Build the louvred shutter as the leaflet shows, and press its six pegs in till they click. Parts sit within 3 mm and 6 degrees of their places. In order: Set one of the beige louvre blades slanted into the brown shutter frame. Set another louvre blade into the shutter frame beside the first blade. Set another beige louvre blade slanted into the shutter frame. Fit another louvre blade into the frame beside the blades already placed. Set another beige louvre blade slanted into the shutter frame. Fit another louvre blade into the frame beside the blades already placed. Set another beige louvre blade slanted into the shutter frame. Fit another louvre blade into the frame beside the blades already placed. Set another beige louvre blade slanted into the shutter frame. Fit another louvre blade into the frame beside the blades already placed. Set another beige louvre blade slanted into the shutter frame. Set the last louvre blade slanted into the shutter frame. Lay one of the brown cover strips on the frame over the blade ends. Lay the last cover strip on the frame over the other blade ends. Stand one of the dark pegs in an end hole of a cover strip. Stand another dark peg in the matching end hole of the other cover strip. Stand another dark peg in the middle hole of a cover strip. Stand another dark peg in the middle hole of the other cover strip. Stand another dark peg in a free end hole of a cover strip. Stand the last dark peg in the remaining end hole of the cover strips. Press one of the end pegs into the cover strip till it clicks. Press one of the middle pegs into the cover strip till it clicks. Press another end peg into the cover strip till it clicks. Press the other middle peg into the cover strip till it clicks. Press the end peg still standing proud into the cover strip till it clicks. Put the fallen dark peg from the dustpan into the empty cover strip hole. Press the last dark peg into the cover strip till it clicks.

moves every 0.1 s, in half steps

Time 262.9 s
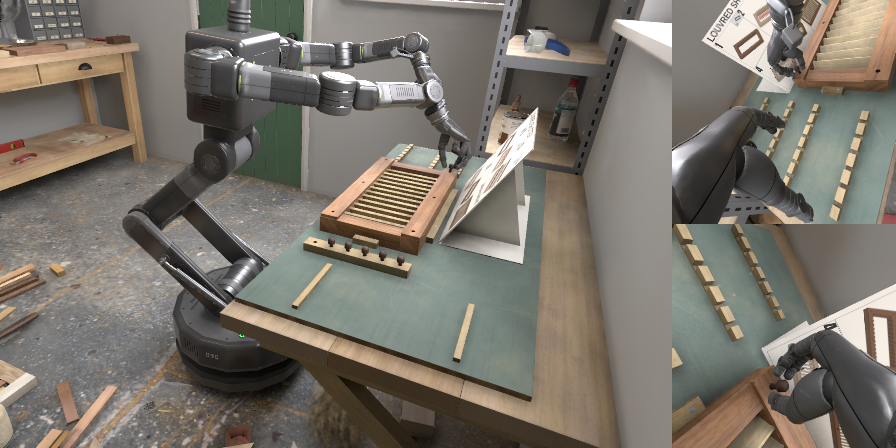C528 R592616575497598479600504504025t516527624i524565625m506568626r490542559l478540553e500561543 L578591645499600500455500589096t515512623i524394624m506394625r490460566l478461560e505560706

R496498499i500504500l500500504
Rr500500504l500500503
Rr500500502
Rr500500502l500500502
hold
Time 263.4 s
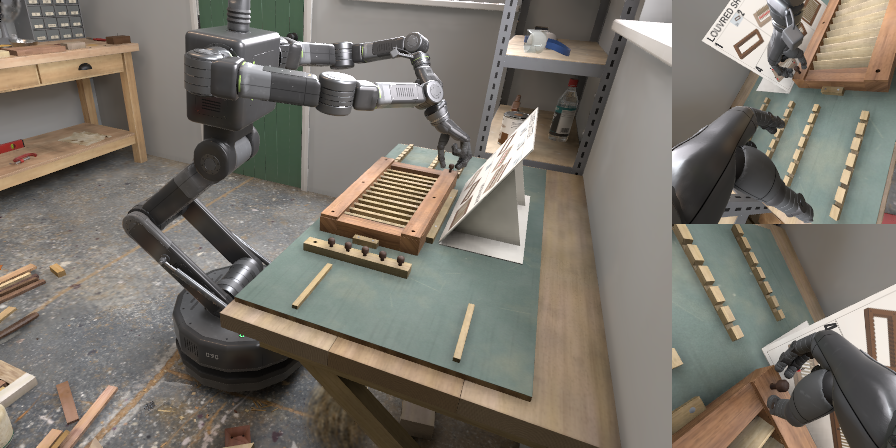C528 R592616575497598479600503504030t515524624i524569625m506569626r490541565l478539558e500561543 L578591645500600500455500589096t515512623i524394624m506394625r490460566l478461560e505560706

R496484499
R496462499l501500501
R484448484500506500500
R464452458500514500500
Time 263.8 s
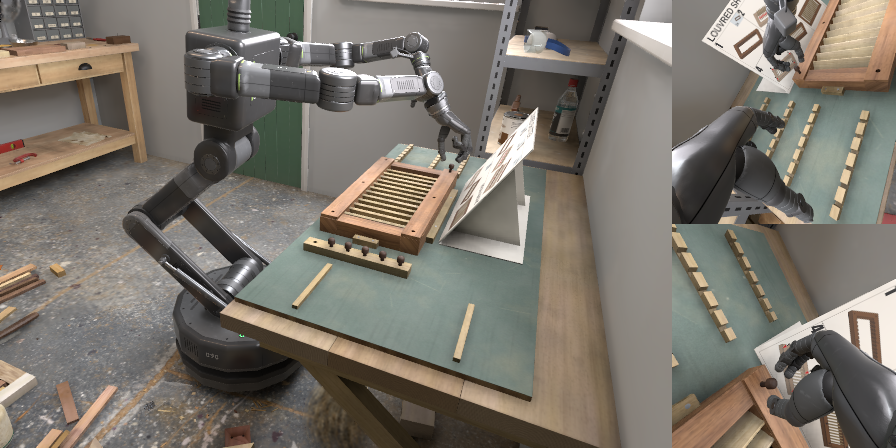C528 R590609573497598479600503501030t515524624i524569625m506569626r490541566l479539559e501558540 L578592645499600499455500589096t515512623i524394624m506394625r490460566l478461560e505560706

R444468430500522500500e493490398
R432484415500528500500e483500390
R425498411500532500500
R425502411500532500500
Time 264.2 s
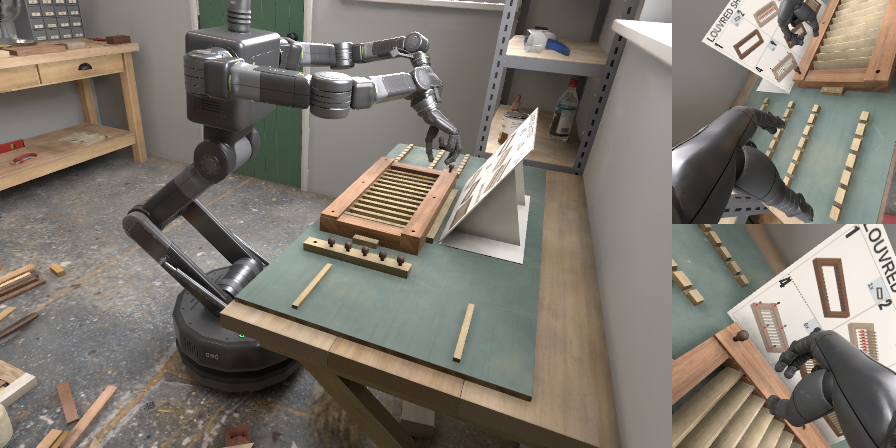C528 R576607556494598480598502481030t515524624i524569625m506569626r490541566l479539559e498557518 L578591645500600500455500589096t515512623i524394624m506394625r490460566l478461560e505560706

R425502411500532500500
R426502409500532500500
R426502409500532500500
R426502409500532500500
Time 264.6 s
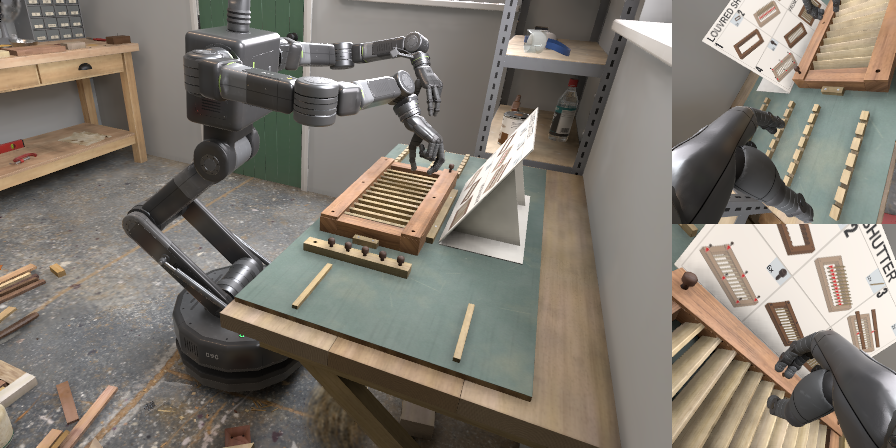C528 R561607538491598482592501460030t515524624i524569625m506569626r490541566l479539559e490557499 L578591645500600500455500589096t515512623i524394624m506394625r490460566l478461560e505560706

R426502409500532500500
R426502409500532500500e449510434
R425504411501530503500
R425504411501532503500
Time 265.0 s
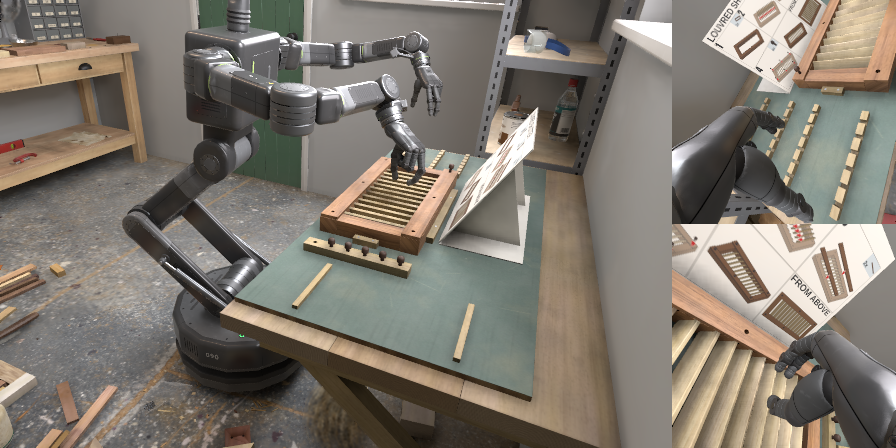C528 R548608522488598485582501443030t515524624i524569625m506569626r490541566l479539559e479558485 L578591645500600500455500589096t515512623i524394624m506394625r490460566l478461560e505560706

R428502409500532500500
R428502409498532499500
R426502409500530500500
R425502411500530500500
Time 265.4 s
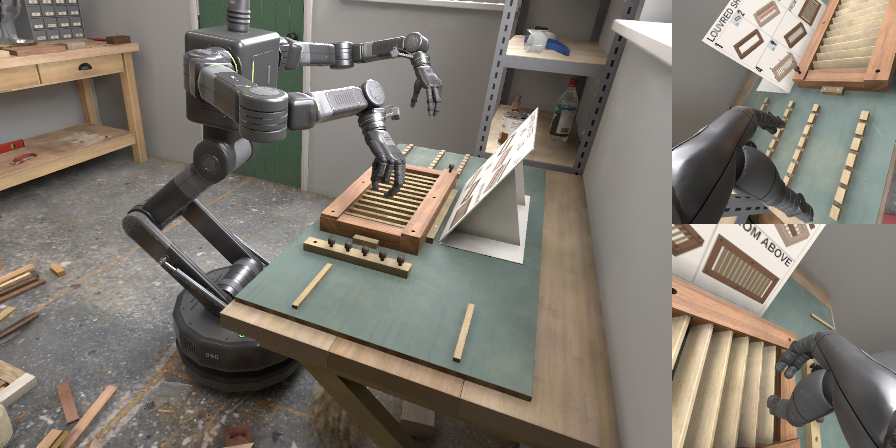C528 R531609501485598488565501424030t515524624i524569625m506569626r490541566l479539559e465558473 L578591645499600500455500589096t515512623i524394624m506394625r490460566l478461560e505560706

R426500409500532500500
R427502411500532500500
R429502412500530500500
R427502411500530500500
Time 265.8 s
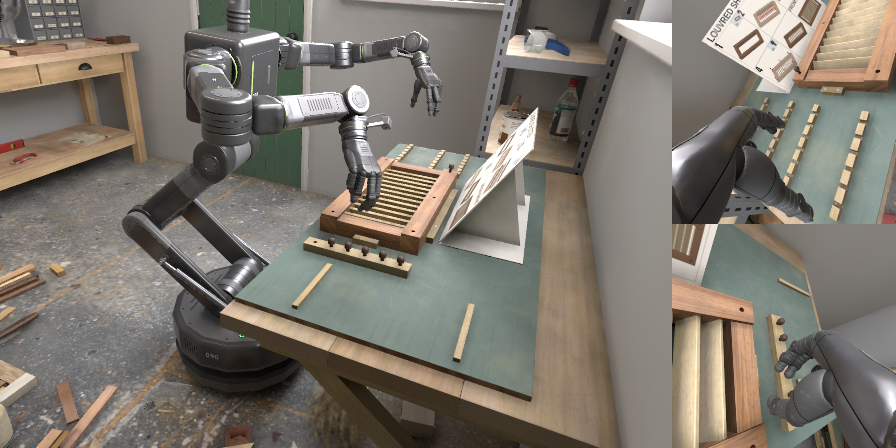C528 R516609483484598492547501412030t515524624i524569625m506569626r490541566l479539559e449558464 L578591645500600500455500589096t515512623i524394624m506394625r490460566l478461560e505560706

R427506411500530500500
R431516417500530500500
R448528437498522499500
R469540466498512499500
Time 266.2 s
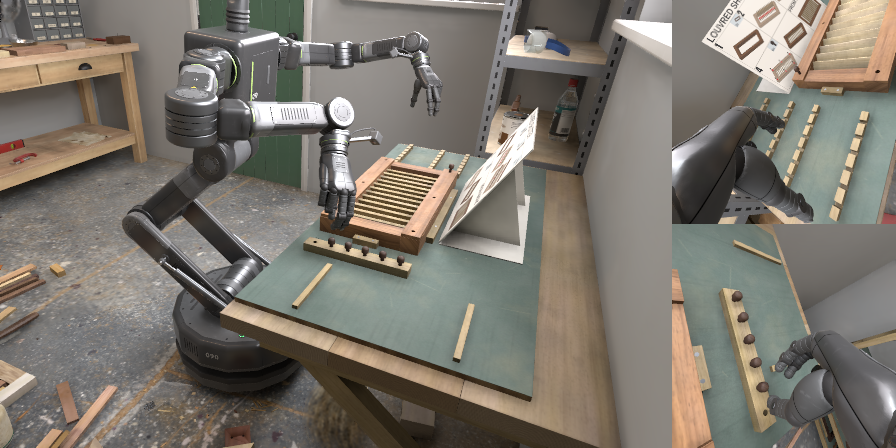C528 R503614468483598495530500405030t515524624i524569625m506569626r490541566l479539559e434558460 L578591645500600500455500589096t515512623i524394624m506394625r490460566l478461560e505560706

R489536490
R498518499
hold
hold
hold
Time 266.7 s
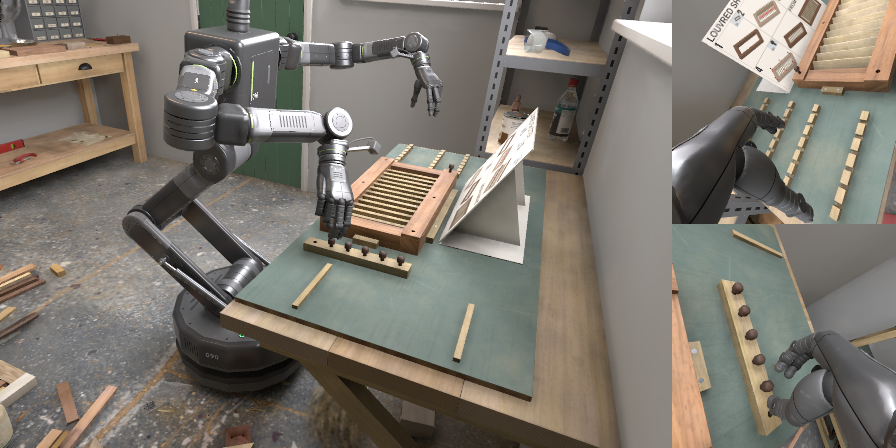C528 R503618467483598495529500404030t515524624i524569625m506569626r490541566l479539559e433560460 L578591645500600500455500589096t515512623i524394624m506394625r490460566l478461560e505560706

R498498499
R498500499t500503500i500497500m500497500
R500512500t500505500i500495500m500494500
R499524502500502500500i500495500
R499530502t500504500i500495500m500494500
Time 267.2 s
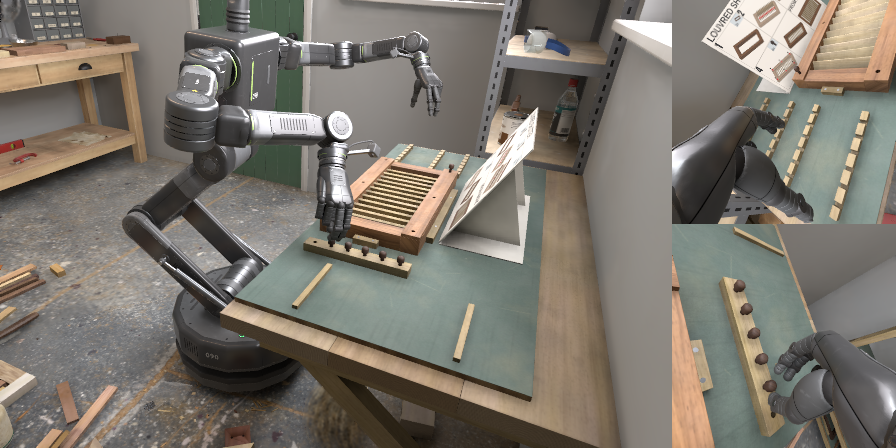C528 R503621467483598495529500404021t516528624i524565625m506564626r490541566l479539559e433560460 L578591645500600500455500589096t515512623i524394624m506394625r490460566l478461560e505560706

R498526499t499504500i500495500m500494500
R498514499500500500500t499504500i500495500m500494500
Rt500504500i500495500m500494499
Rt500504500i500495500m500494499
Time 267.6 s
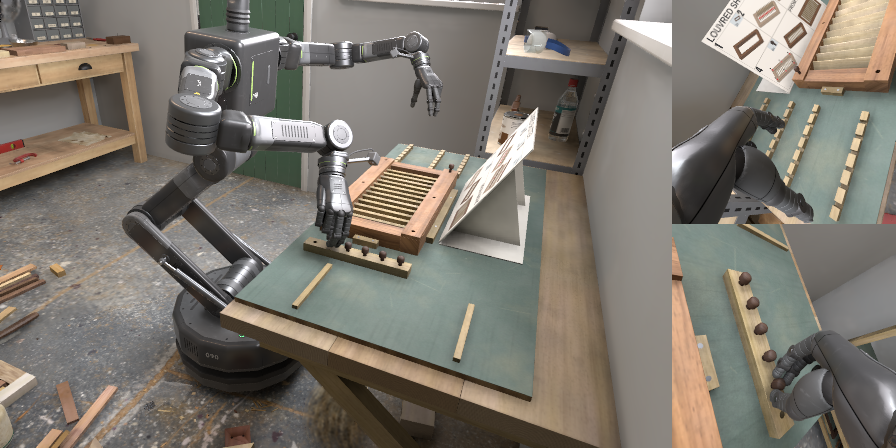C528 R503624467482598495528500404011t515532624i524559626m506557626r490541566l479539559e434562460 L578591645500600500455500589096t515512623i524394624m506394625r490460566l478461560e505560706

Rt500499500i500494500m500499500
Rt500504499i499499499m500499499
Rt501509497i499498498m500497498r500500498l500500499
Rr500500497l500500497
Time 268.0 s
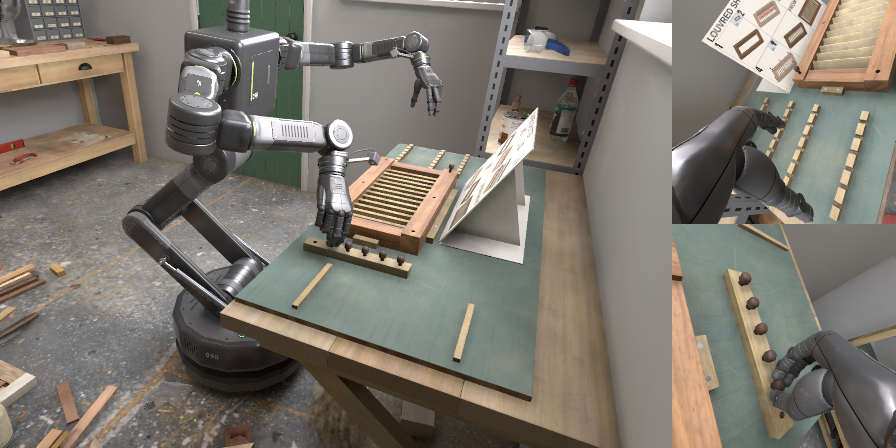C528 R503624467482598495528500404009t515533624i524557625m506556625r490541565l479539559e434562460 L578591645500600500455500589096t515512623i524394624m506394625r490460566l478461560e505560706

Rt501507498m500498499
Rt501505499m500497499r500500497l501500498
R498494499i499496499r500500497l501501498
R498474499l501501498
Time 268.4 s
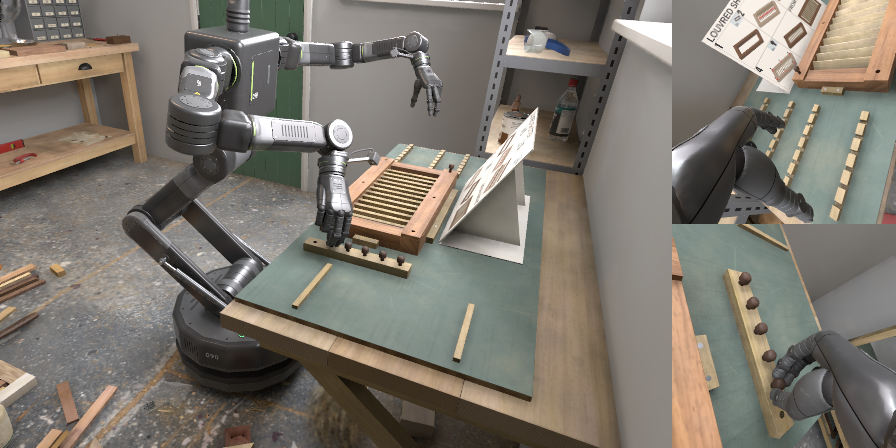C528 R503624467482598495528500404009t515533624i524558625m506556625r490541561l479540556e434562460 L578591645500600500455500589096t515512623i524394624m506394625r490460566l478461560e505560706

R499448502t500506498r500501497l500500498
R504424514500496500500t500507498l500500498
R508418530500492500500r500501498l500501498
R517440561501482498500
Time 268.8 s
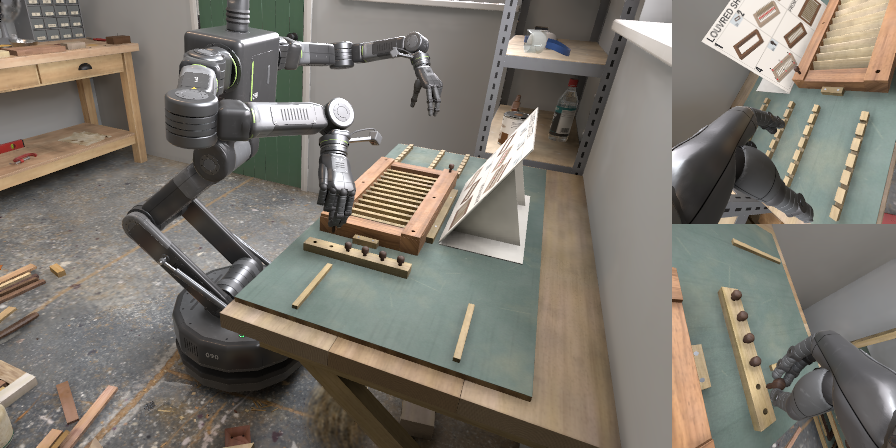C528 R504611470483598494531500405008t515533624i524558625m506556625r490541559l479541553e434558460 L578591645500600500455500589096t515512623i524394624m506394625r490460566l478461560e505560706

R526470589501474498500t501507498r500501499
R531490606501468498500m500496498r500501499
R533496607501468498500l500500499e567500521
R531498606501468498500r500501499
